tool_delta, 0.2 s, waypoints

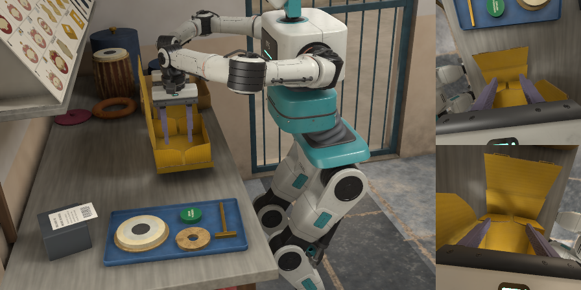R -206 711 1639, -2 100 0, 99 2 15, 95. L -162 657 1330, -3 100 0, -99 -3 -14, 59. Base. Camera 803, -3 46 89, 100 6 0

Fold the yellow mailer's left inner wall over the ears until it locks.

R500504518497500500502 L549494501503496508507 B500500500
